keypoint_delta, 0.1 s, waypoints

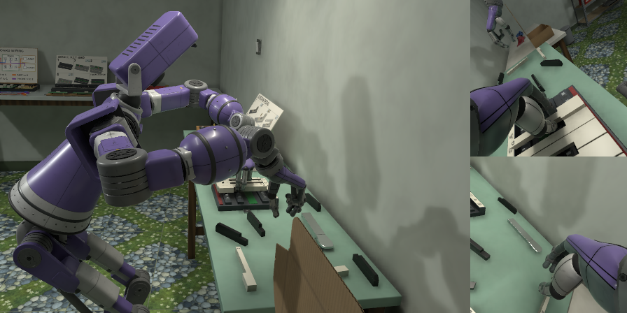R 143 440 906, 0 100 -1, 91 0 42, 27, tips 15 26 124, 24 68 125, 6 68 126, -10 40 66. L 39 534 1284, -3 100 3, -17 -3 98, 7, tips 16 -36 124, 23 -58 125, 7 -58 125, -10 -43 56. Base. Camera 1415, 1 32 95, 100 -5 0

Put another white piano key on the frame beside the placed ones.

R500500500505500501497500497t500500500i500500500m500500500r500500500 L500503501501500491499500505t501491497i499506498m500504498r500500500 B500500500
